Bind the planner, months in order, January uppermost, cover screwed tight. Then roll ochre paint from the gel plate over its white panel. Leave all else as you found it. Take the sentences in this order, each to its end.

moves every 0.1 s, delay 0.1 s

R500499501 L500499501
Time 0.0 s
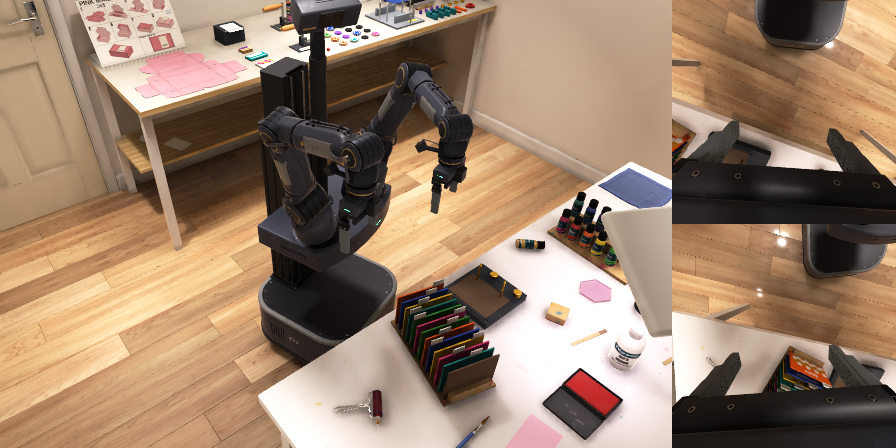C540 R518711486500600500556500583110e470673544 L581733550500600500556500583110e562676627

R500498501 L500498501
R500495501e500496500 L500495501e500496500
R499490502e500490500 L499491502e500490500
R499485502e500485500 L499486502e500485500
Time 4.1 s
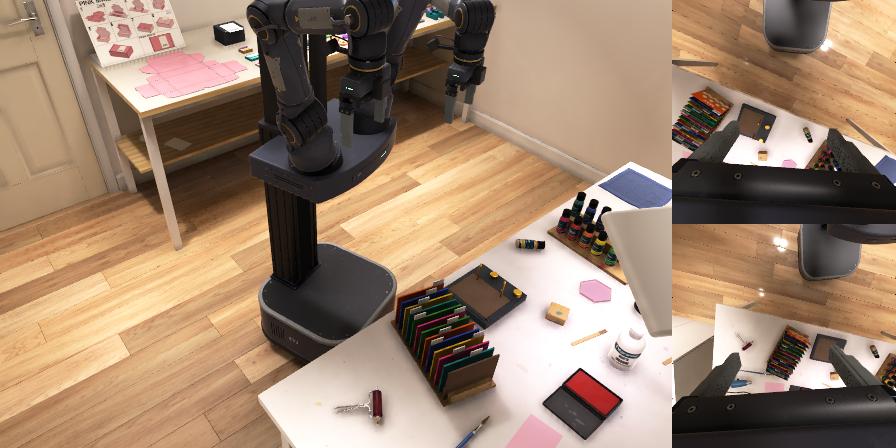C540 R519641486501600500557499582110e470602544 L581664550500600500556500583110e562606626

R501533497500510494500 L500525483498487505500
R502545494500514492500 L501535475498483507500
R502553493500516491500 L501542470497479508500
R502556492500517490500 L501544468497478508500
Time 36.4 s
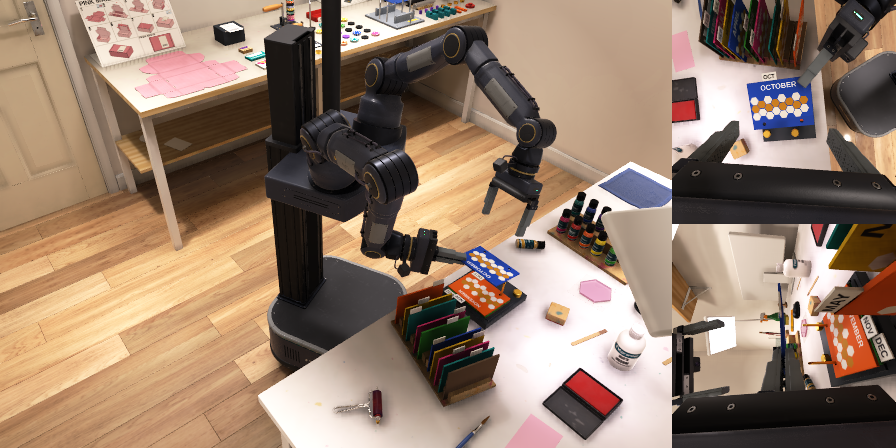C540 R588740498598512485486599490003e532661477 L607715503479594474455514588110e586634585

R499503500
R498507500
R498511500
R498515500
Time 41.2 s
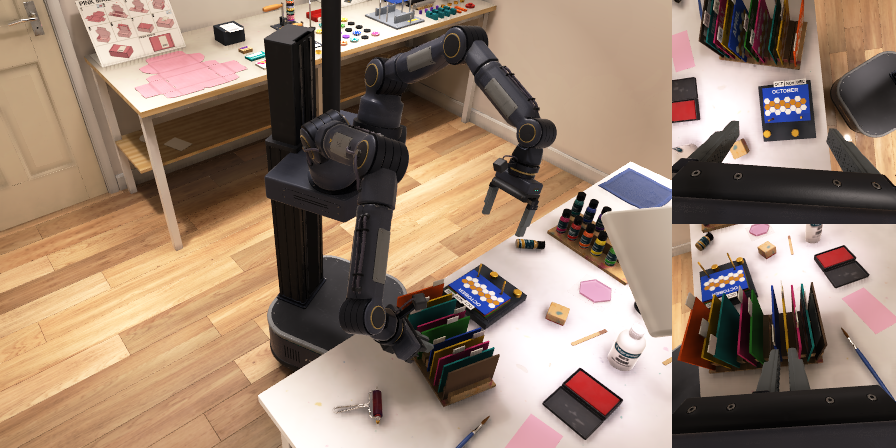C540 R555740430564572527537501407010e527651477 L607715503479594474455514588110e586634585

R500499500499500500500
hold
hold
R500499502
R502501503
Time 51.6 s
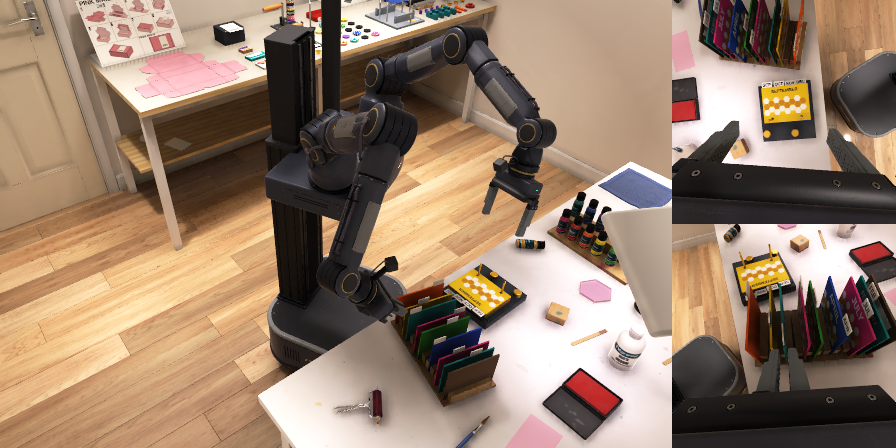C540 R543741456564572526538500408010e531639486 L607715503479594474455514588110e586634585

R506506504
R510510506
R514515508
R516517508
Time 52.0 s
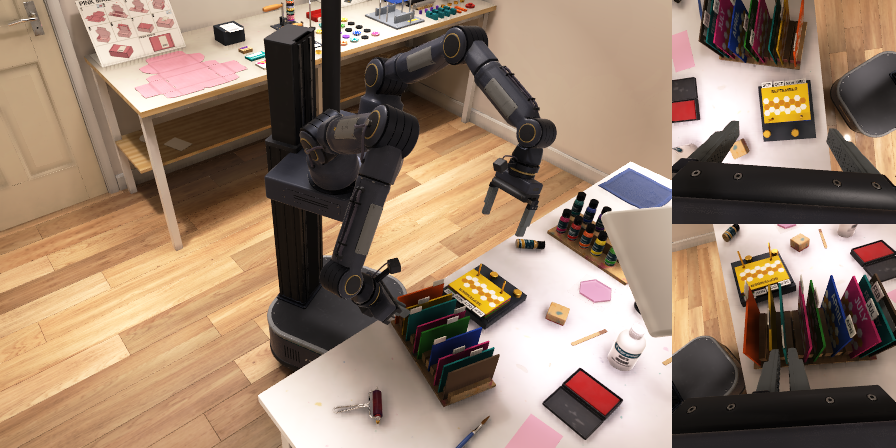C540 R546743457564572526538500407010e532640486 L607715503479594474455514588110e586634585

R515516507
R512513506
R507508504
R504504503
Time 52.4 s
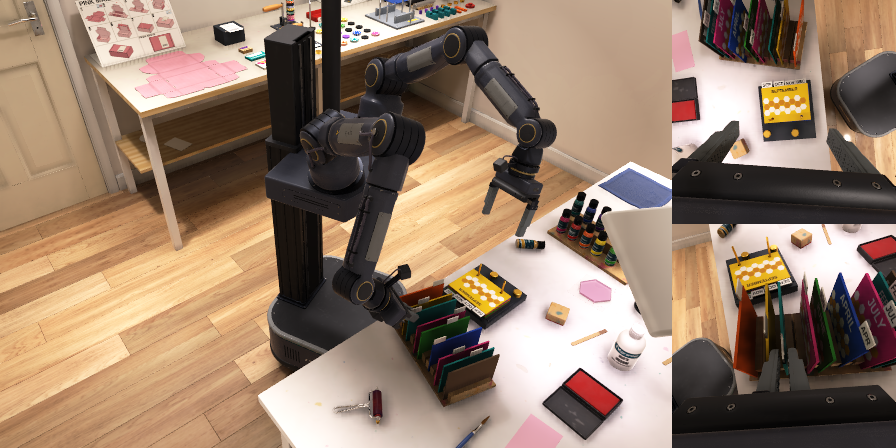C540 R552750459564572526538500407010e535644485 L607715503479594474455514588110e586634585

hold
R500499502499500500490
hold
hold
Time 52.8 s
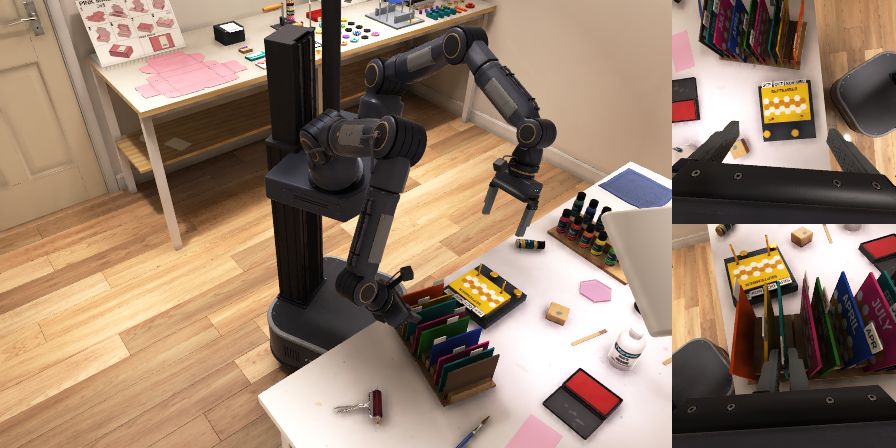C540 R553751460564572526538500407010e536644485 L607715503479594474455514588110e586634585

hold
hold
hold
hold
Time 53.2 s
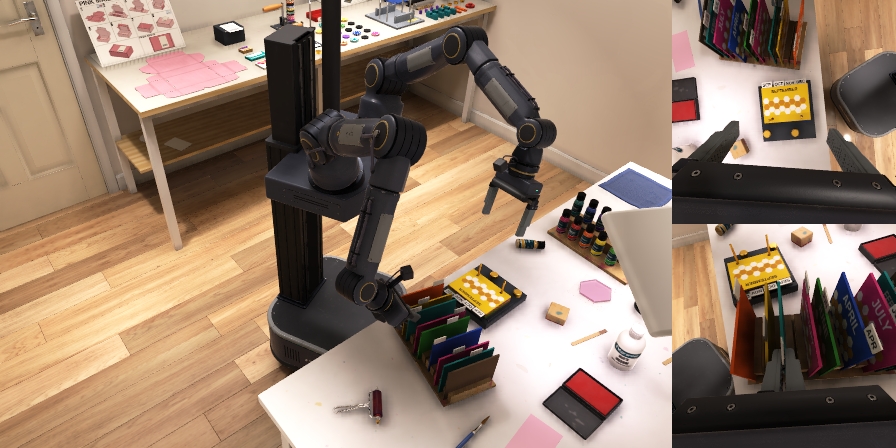C540 R553751460564573526538500407003e536644485 L607715503479594474455514588110e586634585

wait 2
R498495500
R496489500e500496502
R490474497500500499500e496486506
R485458495501501499500e489476509
R479445493505503498500e482470510
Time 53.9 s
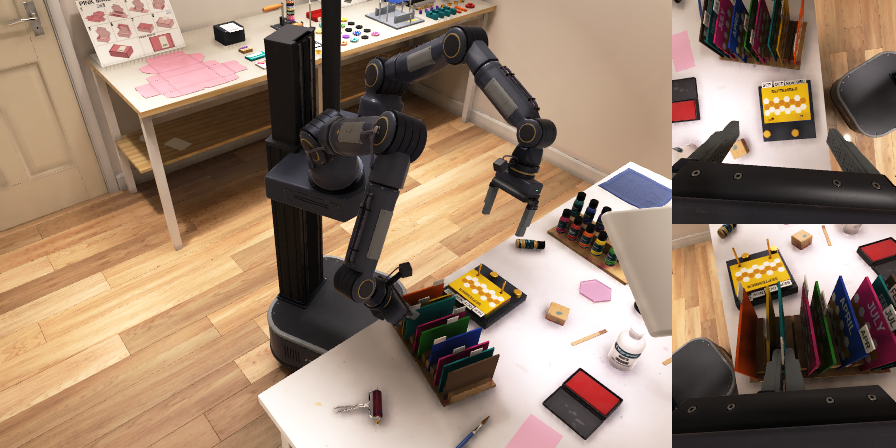C540 R551747459564572526538499408003e535641486 L607715503479594474455514588110e586634585

R477439493509507497500e478472509
R478442493516511496500
R483450495521515495500
R494468502523517493500
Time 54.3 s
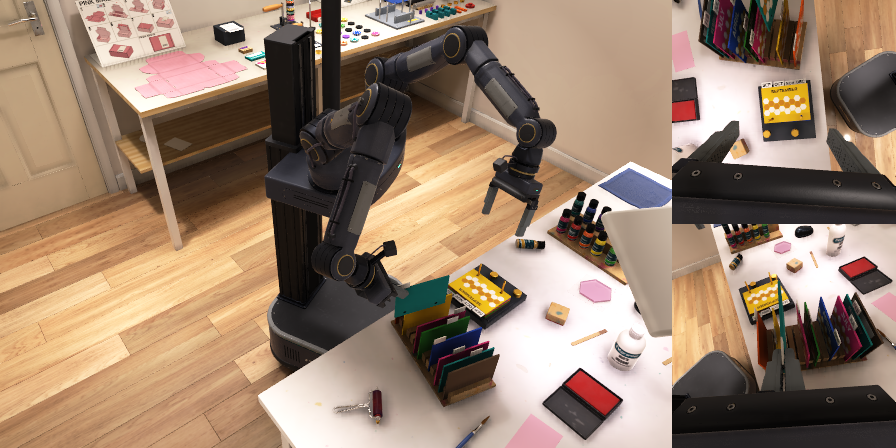C540 R542724456569567528529510405003e527630490 L607715503478594474455514588110e586634585

R506486510524518493500
R520503521524518493500
R530512529524518493500e510510496
R536517534525518493500e514512496
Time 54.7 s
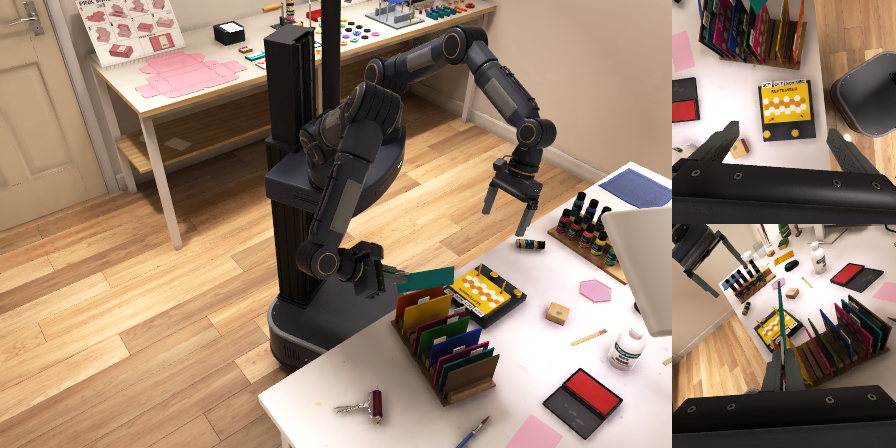C540 R544716459581550529508540409003e522630489 L607715503479594474455514588110e586634585

R536518535524518493500e514514495
R537519535524518493500e514516494
R537520535524518494500e515520493
R537520534524517494500e516523493
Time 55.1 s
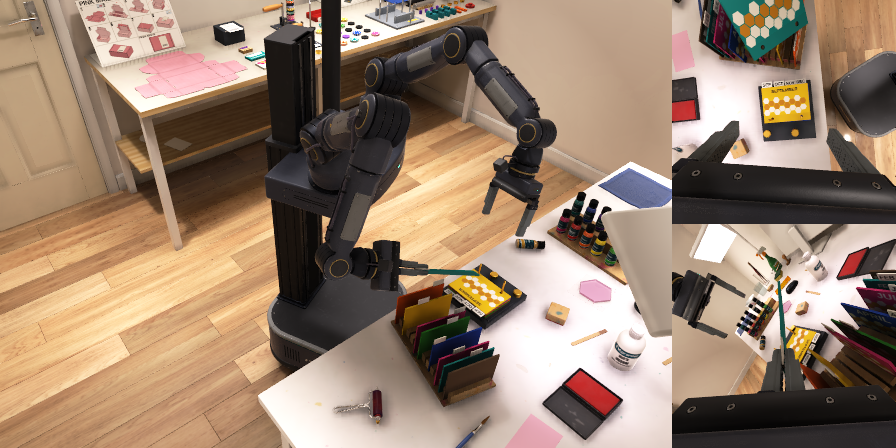C540 R559724473592532521492569428003e528635487 L607715503479594474455514588110e586634585

R537520535524518494500e517527493
R537521535524518493500e519531492
R536520533523518494500e518534493
R533519531521516494500e519534495
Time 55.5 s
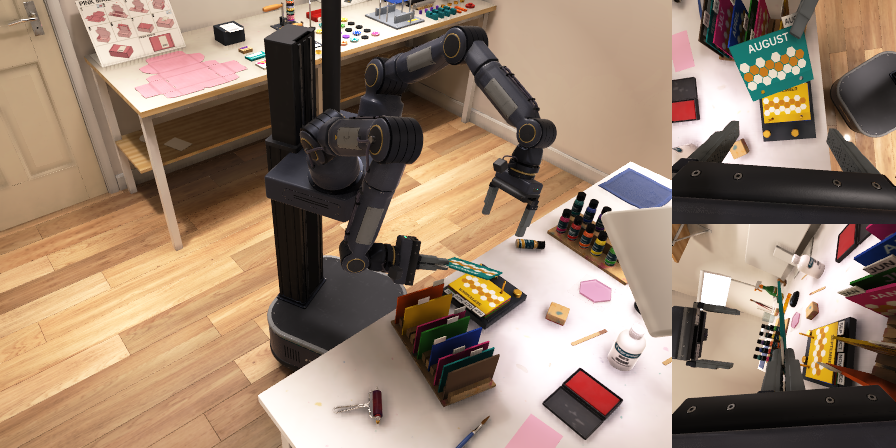C540 R575733486598519505485590459003e535645484 L607715503479594474455514588110e586634585

R527514526518513495500e517530498
R518509518512509497500
R511505511507505498500
R504501504502502499500
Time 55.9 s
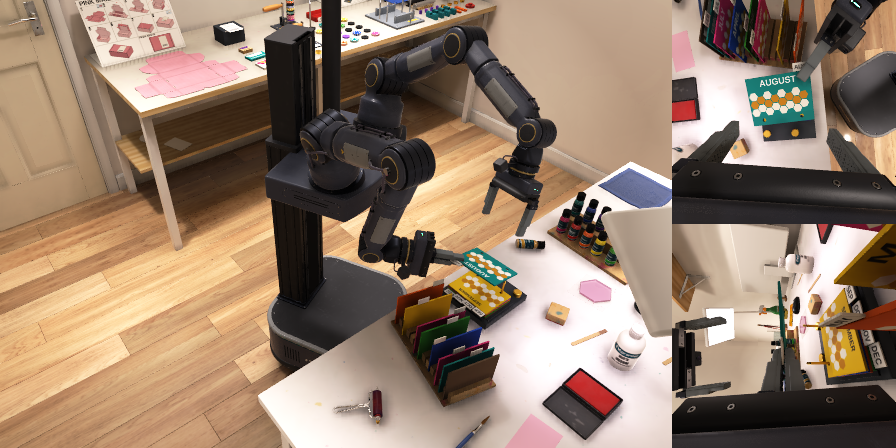C540 R586739497599513490486598487003e541658483 L607715503479594474455514588110e586634585

hold
R499499501
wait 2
R499500501
R499503500
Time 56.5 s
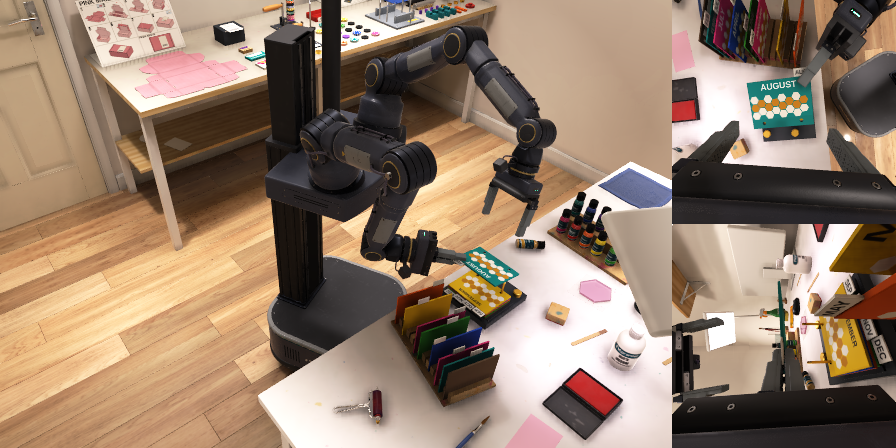C540 R587740498599512489486598489003e542659482 L607715503479594474455514588110e586634585

R498508500
R498513500
R499516500
R500517501
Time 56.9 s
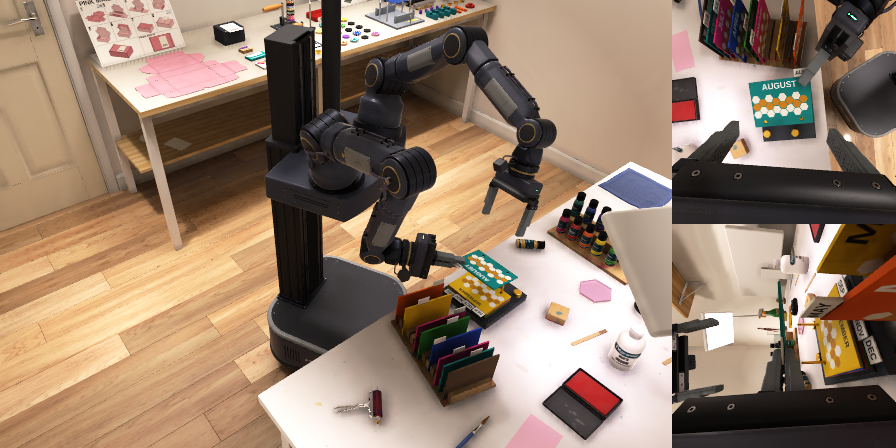C540 R587743497599512489487598489003e542663482 L607715503479594474455514588110e586634585

R500517501
R499517501
R499518502e503519499
R500518502e505520501
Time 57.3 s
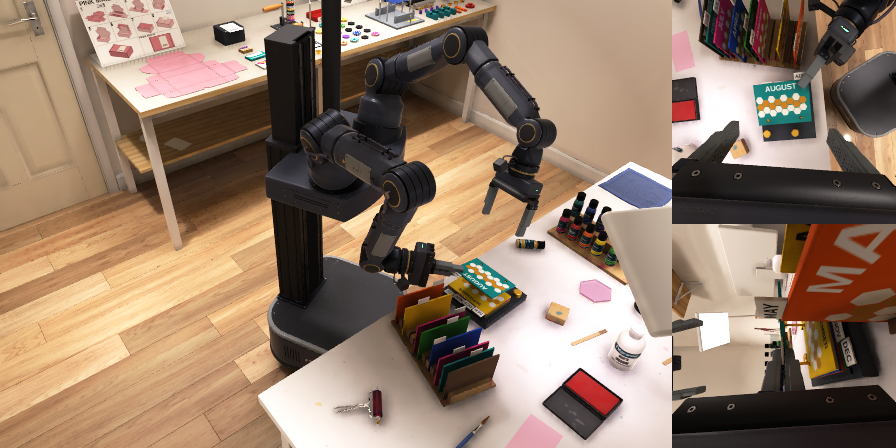C540 R587751497599512489487598489003e543671480 L607715503479594474455514588110e586634585

R500516501e504517501
R499513501
R499509501
R500503501500500500510
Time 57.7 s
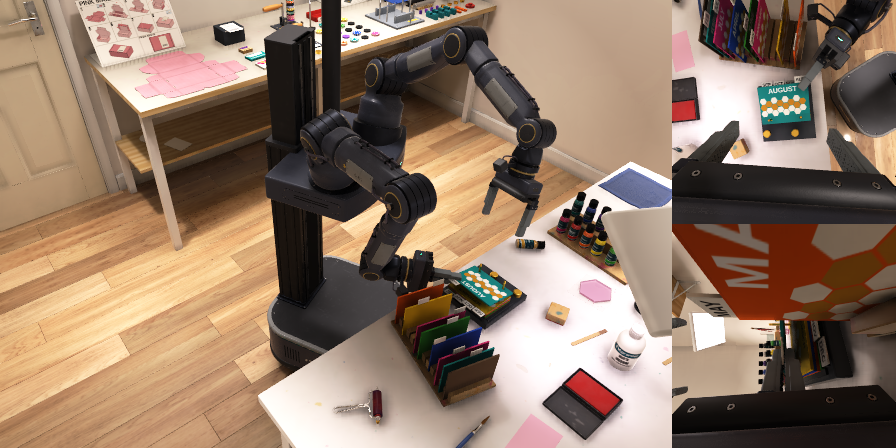C540 R587758497599512489487598489003e544678480 L607716503478594474455514588110e586634585

R500501501500500500507
hold
hold
hold
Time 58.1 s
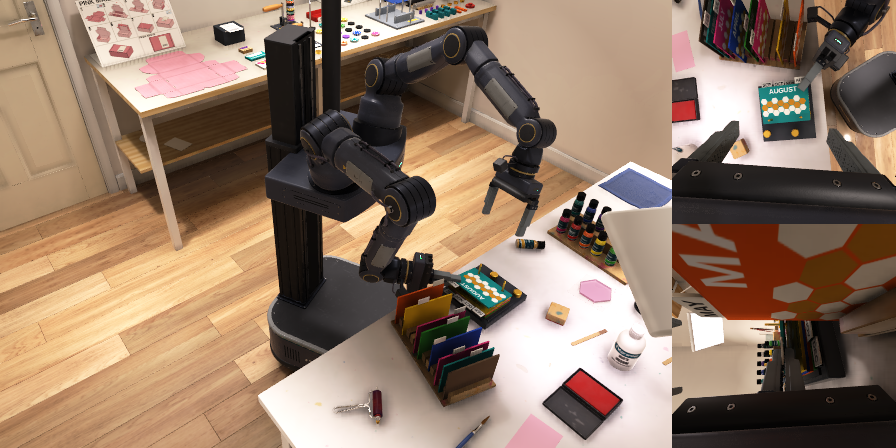C540 R587759497599512489487598489003e544679480 L607715503479594474455514588110e586634585

hold
R499498501
R497498501
R493498502
R483497503
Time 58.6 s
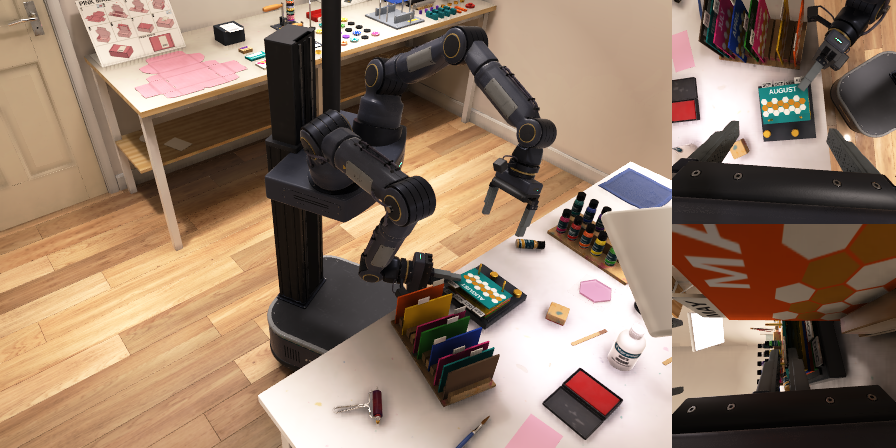C540 R587759497599512489487598489009e544679480 L607715503479594474455514588110e586634585

R473496505e478504487
R467496505e469505483
R466494504e464504482
R472492502498499500500e466497485
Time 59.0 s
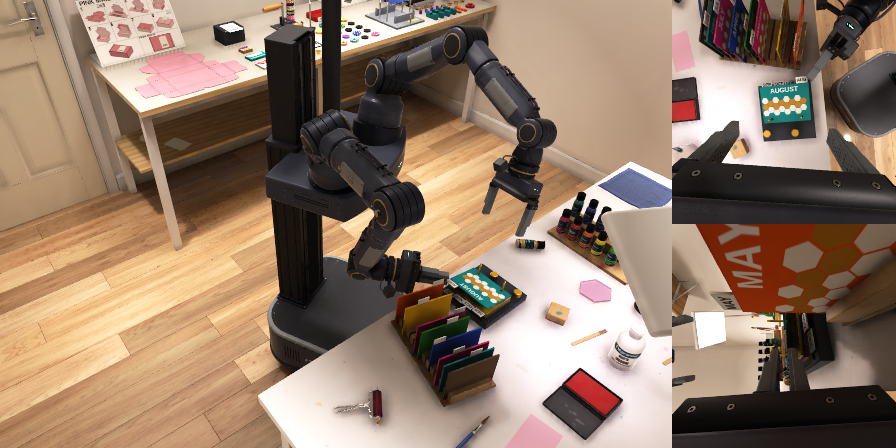C540 R577758498599512488486598489009e536680476 L607715503479594474455514588110e586634585

R477488498496497501500e469489489
R479480490491493502500e479470494
R477472481485489504500e488454501
R477467473480485505500e493444507
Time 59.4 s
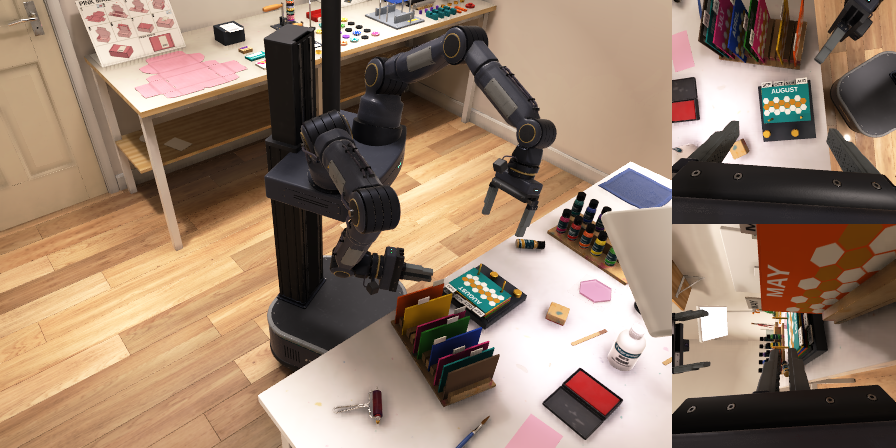C540 R567753497599513492486597483009e524675471 L607716503478594474455514588110e586634585

R478467468478483505500e494444511
R482471464477483505500e496451513
R485475462477483505500e498460514
R491481461477483505500
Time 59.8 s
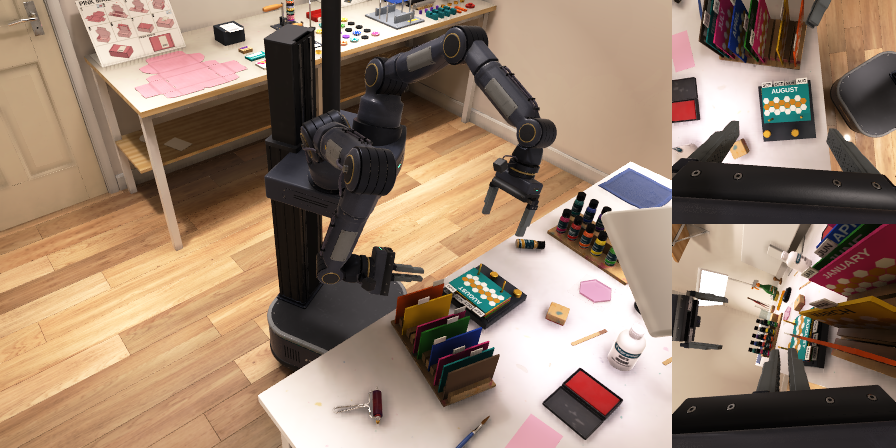C540 R558741484597521509486586452009e521653475 L607715503479594474455514588110e586634585

R494486459477484506500
R497490458477484506500
R500493458478484505500
R502497455477484505500
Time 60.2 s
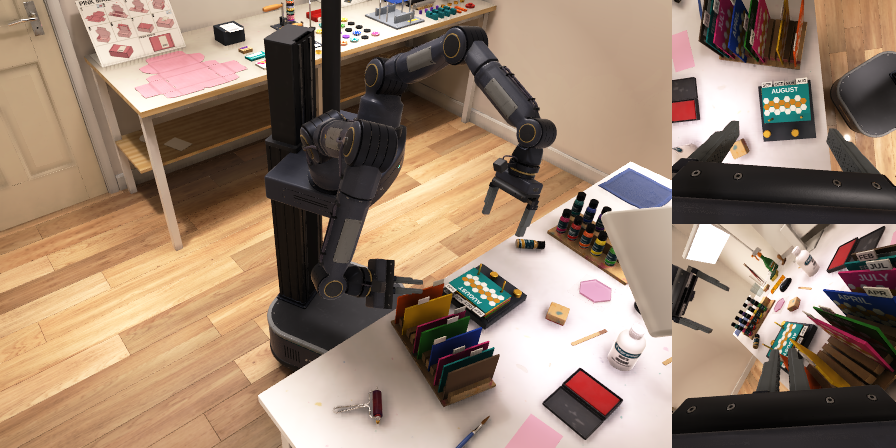C540 R555735467591534523495565424009e521643479 L607715503479594474455514588110e586634585

R502501455477484505500e509510498
R502504456477484506500
R503507456477483506500
R503508456476483505500
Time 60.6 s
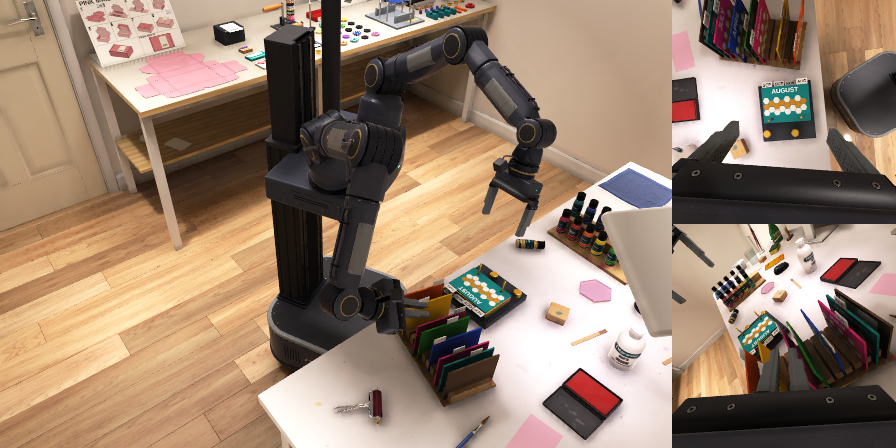C540 R556735448582549530511538408009e524646479 L607715503479594474455514588110e586634585

R501510457477484505500
R499510463480486505500
R497510470483489504500
R498506481488493502500
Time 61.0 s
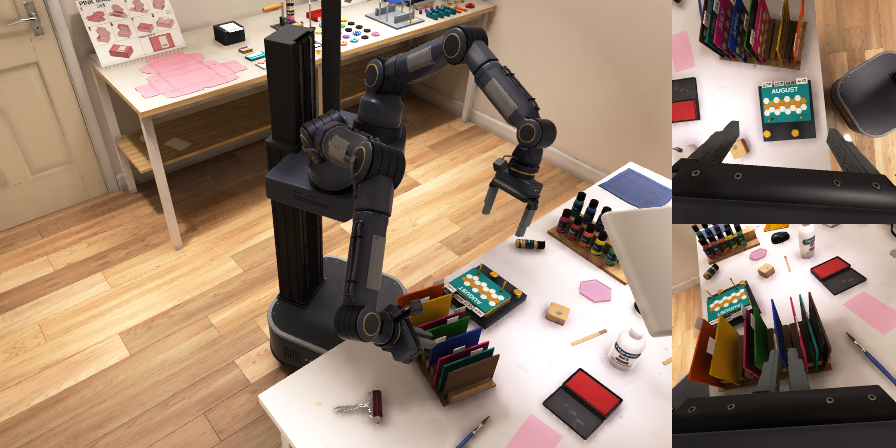C540 R556739430570565530532510406009e525655476 L607715503479594474455514588110e586634585

R498503490494497501500
R499500497498499500500
R499499501499500500500
R500499502
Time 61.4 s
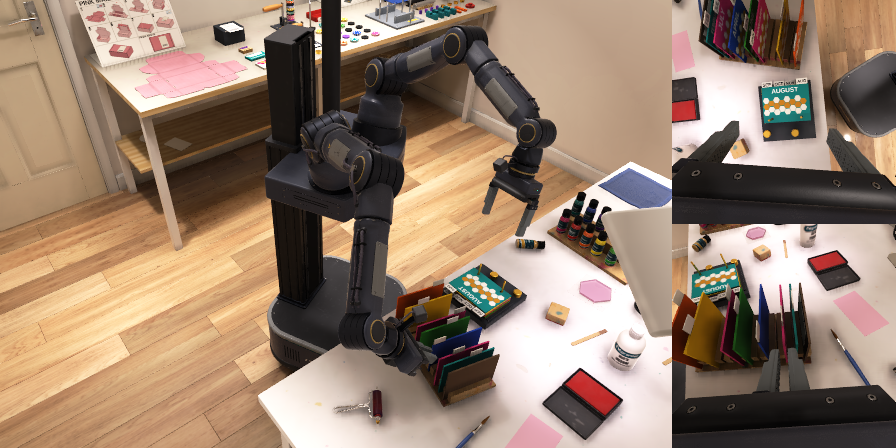C540 R556741424566569528538500408009e525659474 L607715503479594474455514588110e586634585

hold
hold
hold
R501499502
R502501502
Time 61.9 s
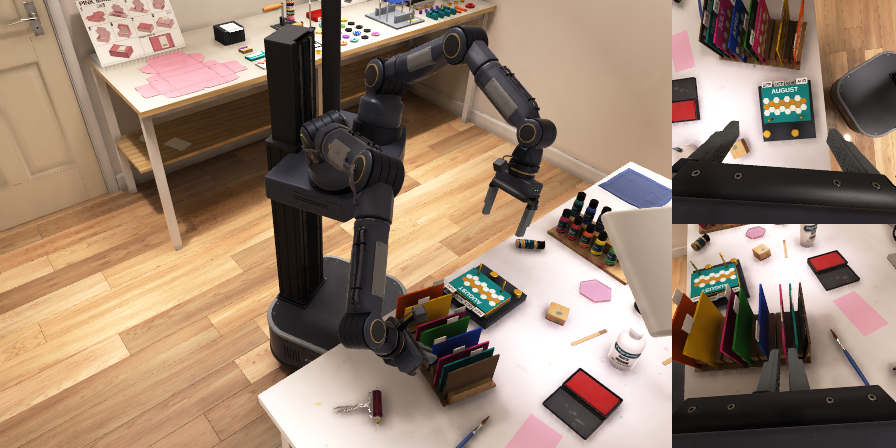C540 R556741424566570527538500408009e525658474 L607715503479594474455514588110e586634585

R506505504
R510510506
R515514508e511511500
R517517508
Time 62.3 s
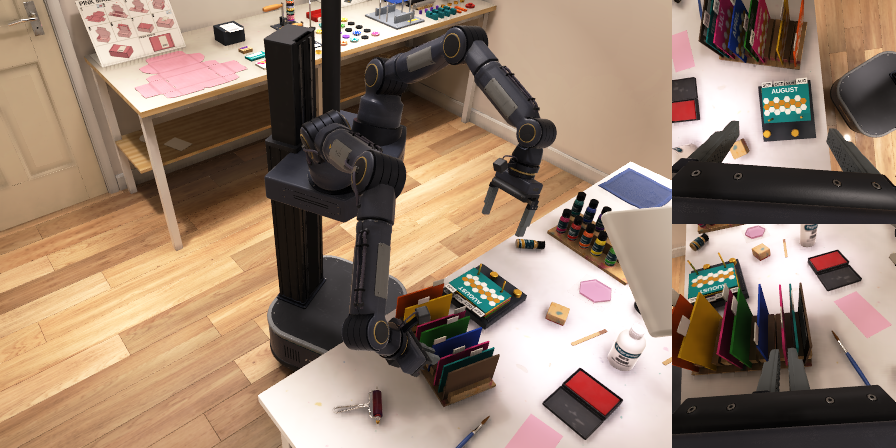C540 R558744425566569527538500408009e526659475 L607715503479594474455514588110e586634585

R515515508
R513512507
R508507505500500500500
R504504503
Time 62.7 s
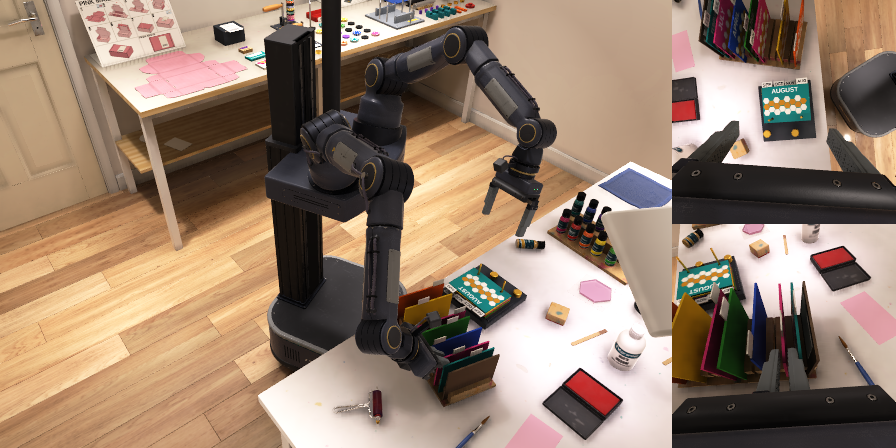C540 R565750428566569528538500408009e530663475 L607715503479594474455514588110e586634585

hold
R500499501500500500490
hold
hold
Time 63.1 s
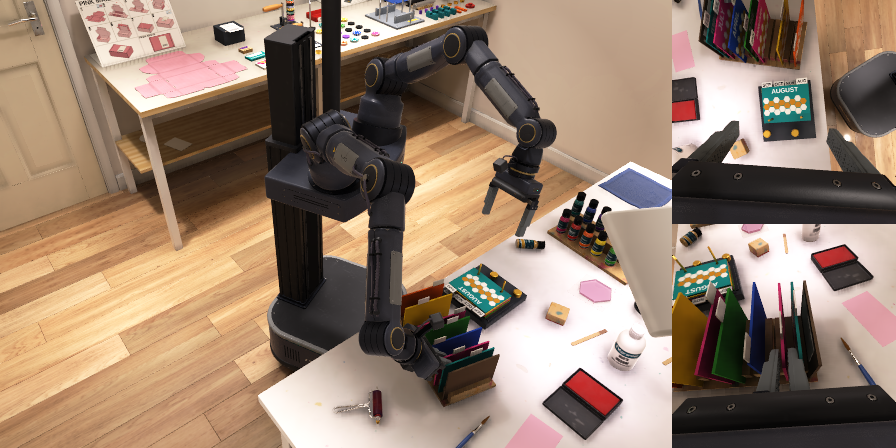C540 R566751428566569528538500408009e531663475 L607715503479594474455514588110e586634585

hold
hold
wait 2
R500495502
R500488502
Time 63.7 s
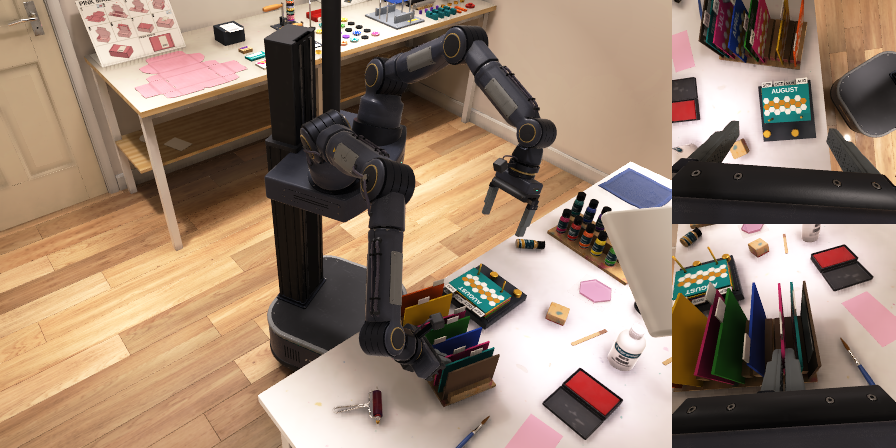C540 R566751428566570528538500408003e531664475 L607715503479594474455514588110e586634585

R501471502
R502455502501500500500
R503440503505503499500e500468511
R504436504509507497500
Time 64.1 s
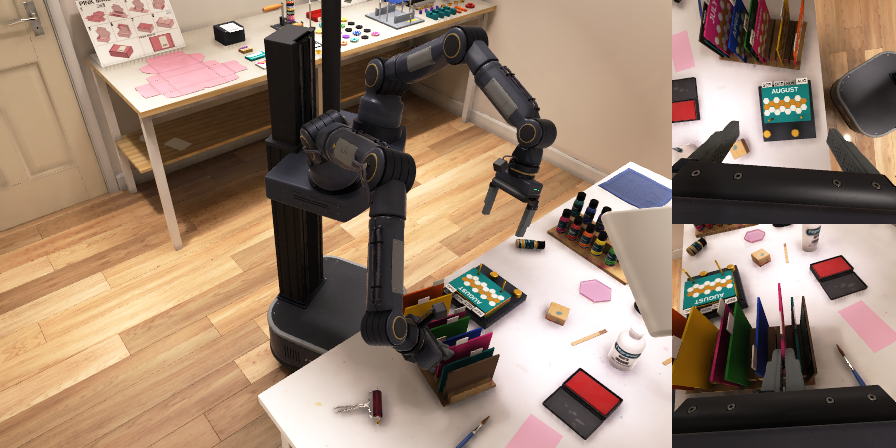C540 R567741429566569528538501408003e531656477 L607715503479594474455514588110e586634585

R504440506515512495500
R505454511520515494500
R507476522523517494500
R510494534524517493500
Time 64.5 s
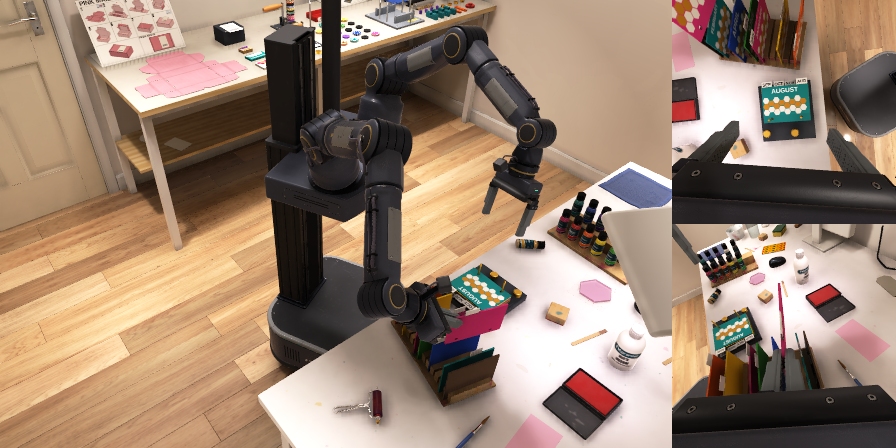C540 R568718431574560530524518405003e528644482 L607715503479594474455514588110e586634585

R513507544525518493500e503489508
R513512547524518494500
R513514550524518494500
R511514550524518493500
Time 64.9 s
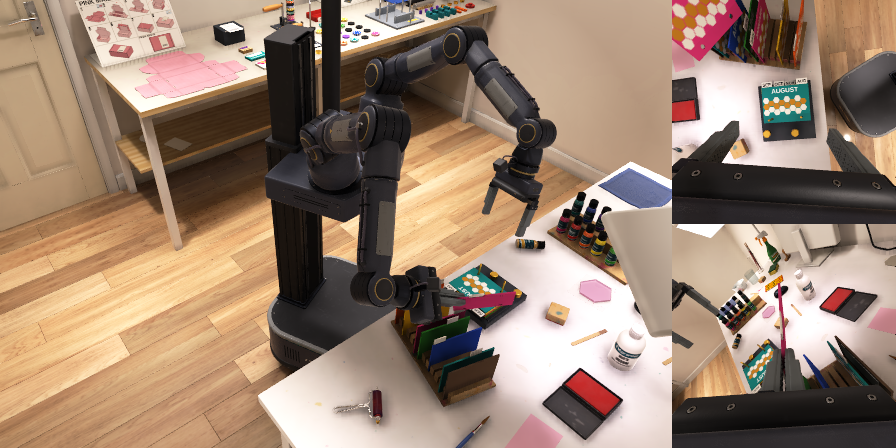C540 R573719446587542527503549413003e528638485 L607715503478594474455514588110e586634585

R511516550524517493500
R512517550524518494500e507507498
R512517549524517494500e511511497
R513518551524518494500
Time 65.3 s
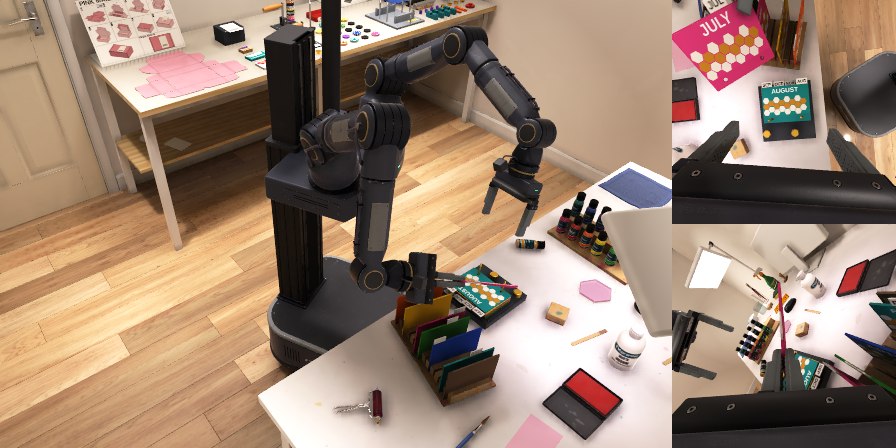C540 R578726466595526515489575435003e528637486 L607715503479594474455514588110e586634585

R513519550524518494500
R513519548524517494500
R512520545522516494500
R511517537518514495500e517539493
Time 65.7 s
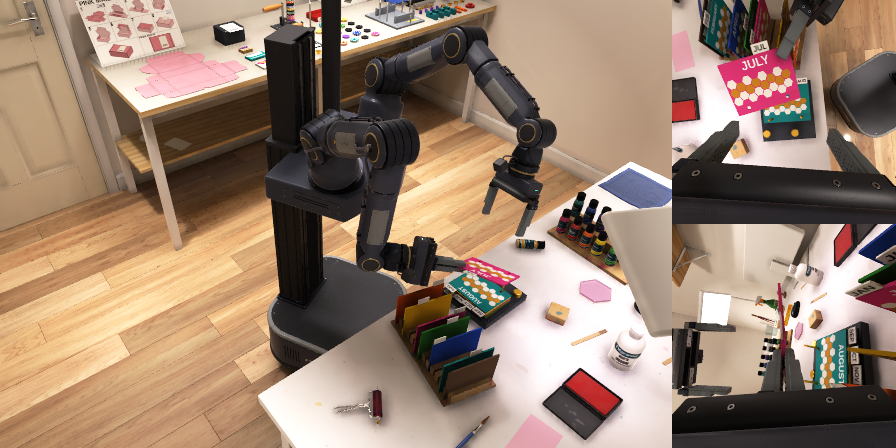C540 R584734486599516497484594469003e533647482 L607715503479594474455514588110e586634585

R507512525512509496500
R504506515506504498500
R501501506502502499500
hold
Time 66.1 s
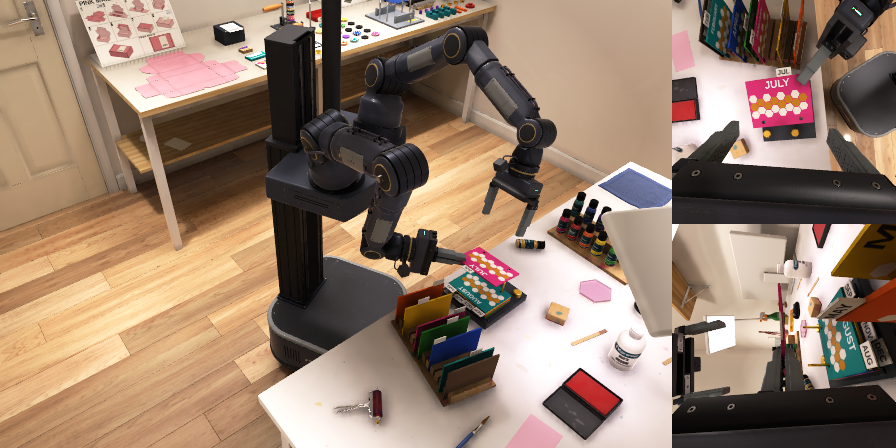C540 R587740497598512485486598489003e538659480 L607715503479594474455514588110e586634585

R500499501
hold
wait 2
R499501501
R499503500
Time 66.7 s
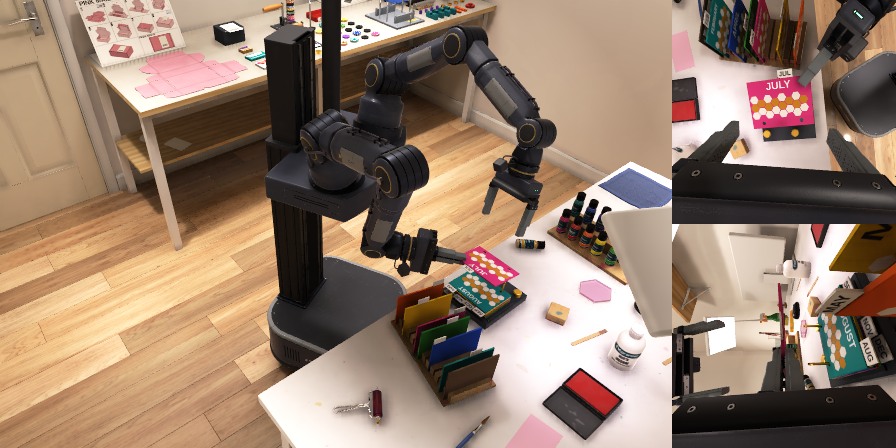C540 R587740497598512485486598490003e538660480 L607715503479594474455514588110e586634585

R499507500
R498512500
R498516501
R499516501
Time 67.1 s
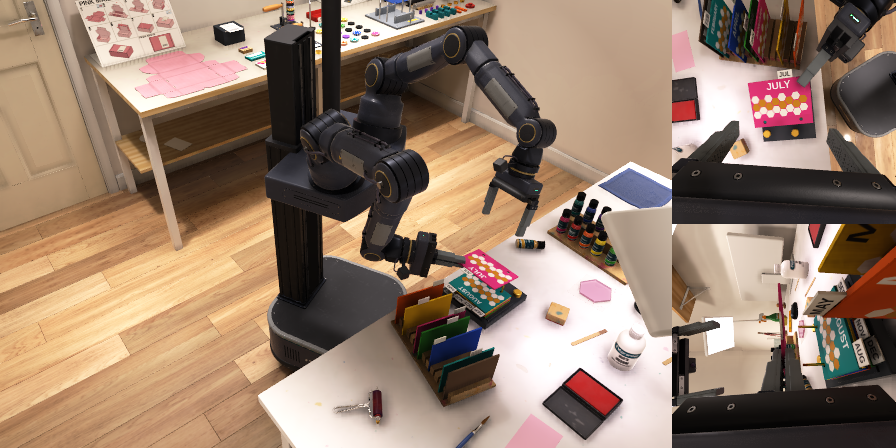C540 R587743497598512485486598490003e538663479 L607715503479594474455514588110e586634585

R500516501
R500517501e505519500
R500518501
R500518502
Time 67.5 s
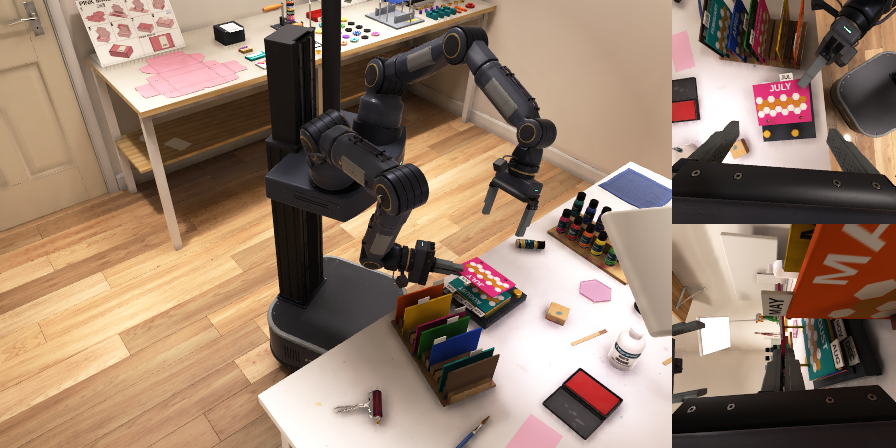C540 R587750497598512485486598489003e539671478 L607715503479594474455514588110e586634585

R499515501
R499512501
R499507501
R500504502500500500510
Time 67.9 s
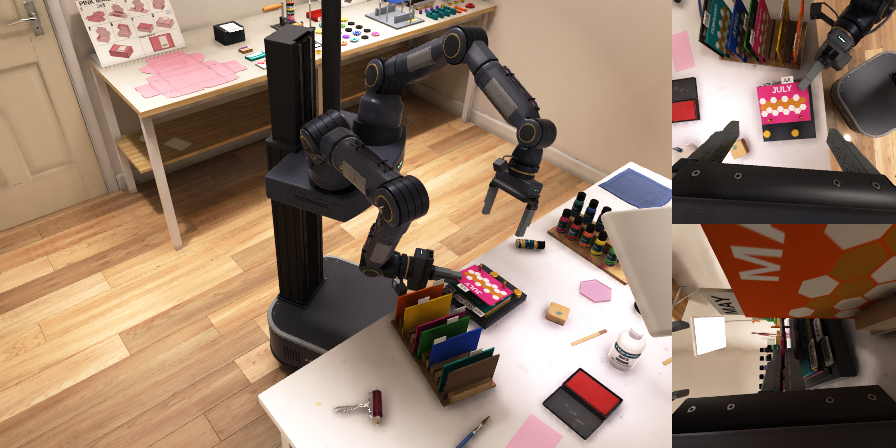C540 R587757497598512485486598489003e540678478 L607715503479594474455514588110e586634585

R500500501500500500507
hold
hold
hold
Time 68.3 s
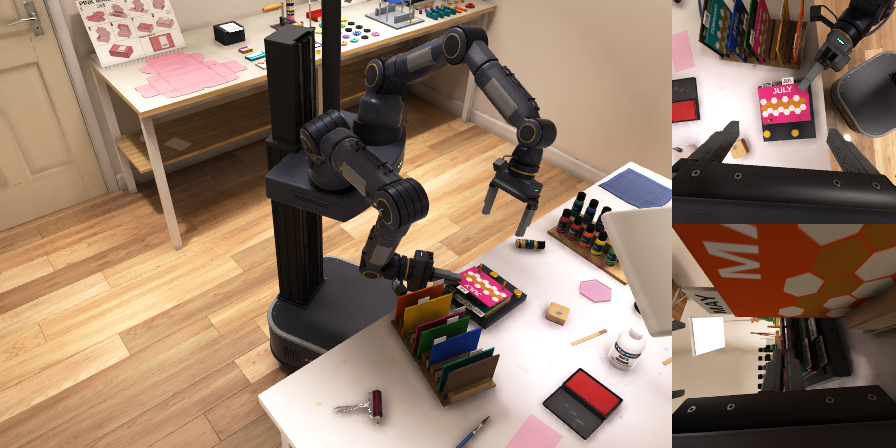C540 R587758497598512485486598490003e540679478 L607715503479594474455514588110e586634585

hold
R499499501
R497499501
R492498502
R482497504
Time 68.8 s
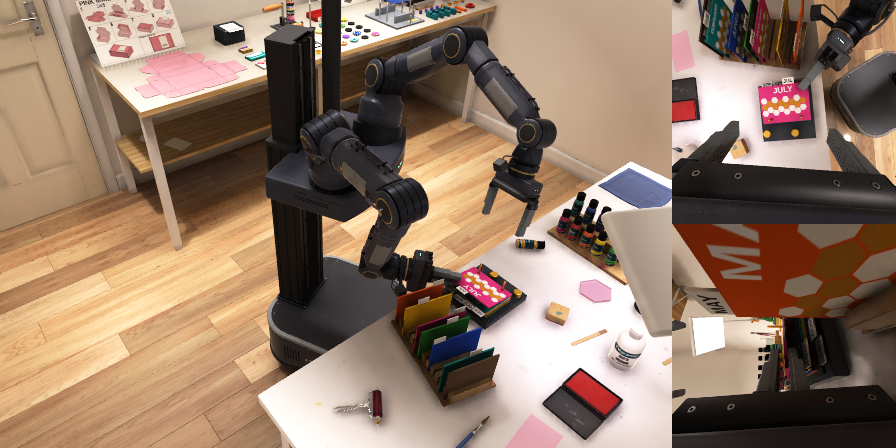C540 R586758497598512485486598490010e540679478 L607715503479594474455514588110e586634585

R473496505
R467495506e479506490
R467494506e467505485
R473493503498498500500e464500486
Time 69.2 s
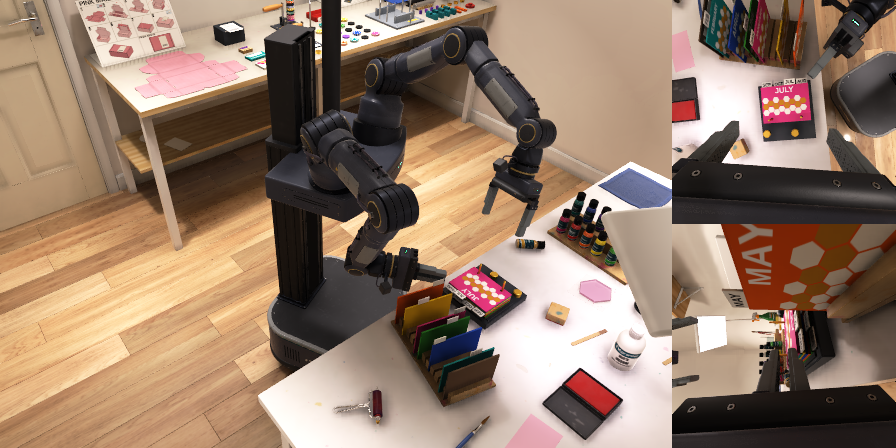C540 R575757499598513485486598490010e535680475 L607715503478594474455514588110e586634585

R480490499495496501500
R483484493490492503500
R483476486485488504500
R481473480480485505500
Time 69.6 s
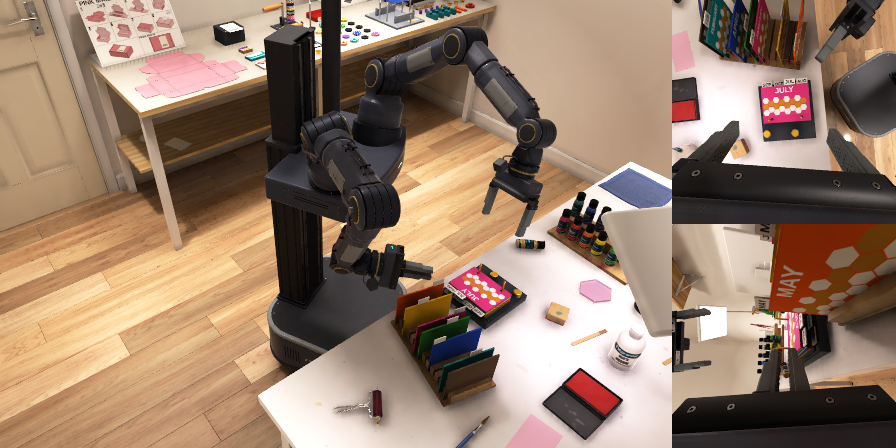C540 R567752497599514491484597479010e525676471 L607715503479594474455514588110e586635585

R481473476478483506500
R483474473477483506500
R485478473478483506500e501458514
R487482472478483506500e503467514
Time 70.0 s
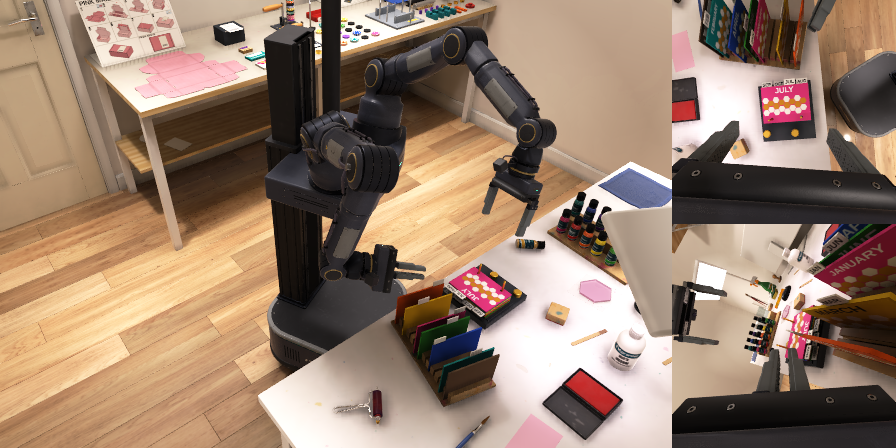C540 R559741486597522508485584447010e523655475 L607715503479594474455514588110e586635585

R488484469477482506500
R490488469477482506500
R491490468477483506500
R492494468477483506500
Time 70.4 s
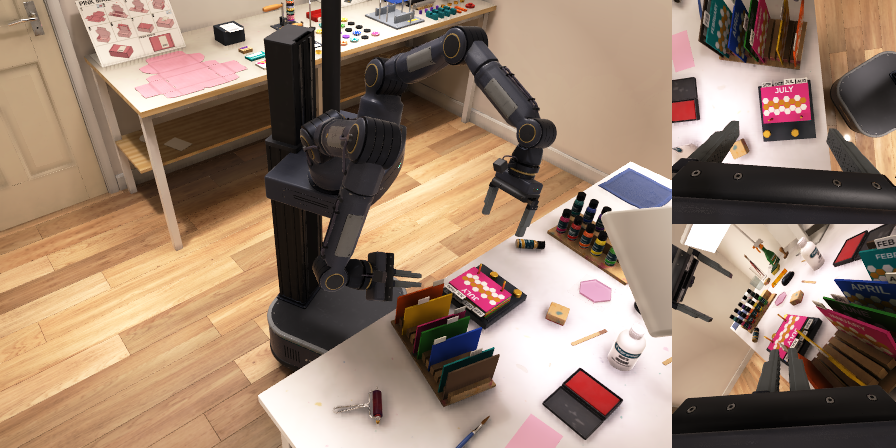C540 R555736474590536523496561421010e523643480 L607715503479594474455514588110e586634585

R492497467477483507500
R493500466477483507500
R494503466477483506500e508504500
R494507466477483506500e510509498
